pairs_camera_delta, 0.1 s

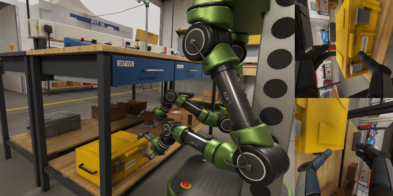R -24 145 1083, -87 43 23, -45 -89 -6, 60, tips 0 -39 145, 12 38 147, -12 38 147. L -25 247 901, -67 19 72, 21 98 -7, 72, tips 0 45 146, 12 -44 147, -12 -44 147. Camera 585, 2 -99 -17

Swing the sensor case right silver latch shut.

R: position x=+24 y=-7 z=-6 rotation rx=+0.2 ry=+0.4 rz=+1.7 grip=-1 thumb thumb_x=+0 thumb_y=+0 thumb_z=+0 index index_x=+0 index_y=+0 index_z=+0 middle middle_x=+0 middle_y=+0 middle_z=+0 | L: position x=-7 y=-1 z=-17 rotation rx=-0.7 ry=-0.7 rz=-0.8 grip=+1 thumb thumb_x=+0 thumb_y=+0 thumb_z=+0 index index_x=+0 index_y=-1 index_z=+0 middle middle_x=+0 middle_y=-1 middle_z=+0
